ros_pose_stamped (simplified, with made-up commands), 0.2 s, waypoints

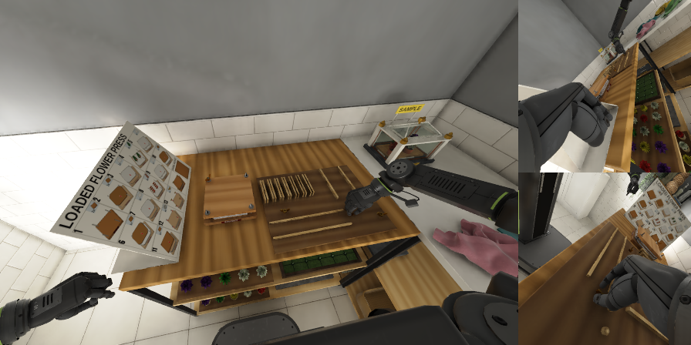R 397 -403 851, 0 0 -100, 0 100 0, 5, tips 13 26 105, 13 52 105, 5 37 62, -8 34 56, -18 33 50. L 266 318 907, 20 -34 -92, -46 80 -39, 0, tips 17 -37 68, 15 -40 104, 5 -37 63, -9 -34 56, -19 -33 51. Base. Head -10 46. Camera 131 -14 1396, 69 -12 -72, -17 -99 0
right_pose: {position: {x: 0.3972, y: -0.4026, z: 0.8508}, orientation: {x: -0.002, y: -1.000, z: 0.001, w: 0.000}}
right_gripper: {position: 0.0054}
right_thumb: {thumb_x: 0.0127, thumb_y: 0.0261, thumb_z: 0.1046}
right_index: {index_x: 0.0130, index_y: 0.0516, index_z: 0.1049}
right_middle: {middle_x: 0.0053, middle_y: 0.0366, middle_z: 0.0624}
right_ring: {ring_x: -0.0084, ring_y: 0.0337, ring_z: 0.0558}
right_little: {little_x: -0.0181, little_y: 0.0328, little_z: 0.0502}
left_pose: {position: {x: 0.2662, y: 0.3180, z: 0.9074}, orientation: {x: -0.252, y: 0.947, z: -0.192, w: 0.053}}
left_gripper: {position: 0.0000}
left_thumb: {thumb_x: 0.0173, thumb_y: -0.0372, thumb_z: 0.0679}
left_index: {index_x: 0.0149, index_y: -0.0397, index_z: 0.1044}
left_middle: {middle_x: 0.0048, middle_y: -0.0368, middle_z: 0.0631}
left_ring: {ring_x: -0.0087, ring_y: -0.0338, ring_z: 0.0556}
left_little: {little_x: -0.0187, little_y: -0.0326, little_z: 0.0506}
base: {forward: 0.0000, left: 0.0000, turn_left: 0.000}
head: {pan: -0.171, tilt: 0.798}

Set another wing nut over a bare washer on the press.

right_pose: {position: {x: 0.3972, y: -0.4034, z: 0.8470}, orientation: {x: -0.003, y: -1.000, z: 0.002, w: -0.001}}
right_gripper: {position: 0.0053}
right_thumb: {thumb_x: 0.0127, thumb_y: 0.0260, thumb_z: 0.1041}
right_index: {index_x: 0.0135, index_y: 0.0521, index_z: 0.1051}
right_middle: {middle_x: 0.0055, middle_y: 0.0364, middle_z: 0.0628}
right_ring: {ring_x: -0.0084, ring_y: 0.0338, ring_z: 0.0564}
right_little: {little_x: -0.0176, little_y: 0.0329, little_z: 0.0507}
left_pose: {position: {x: 0.2661, y: 0.3181, z: 0.9074}, orientation: {x: -0.252, y: 0.947, z: -0.192, w: 0.053}}
left_gripper: {position: 0.0005}
left_thumb: {thumb_x: 0.0173, thumb_y: -0.0373, thumb_z: 0.0680}
left_index: {index_x: 0.0148, index_y: -0.0396, index_z: 0.1050}
left_middle: {middle_x: 0.0048, middle_y: -0.0368, middle_z: 0.0630}
base: {forward: 0.0000, left: 0.0001, turn_left: 0.000}
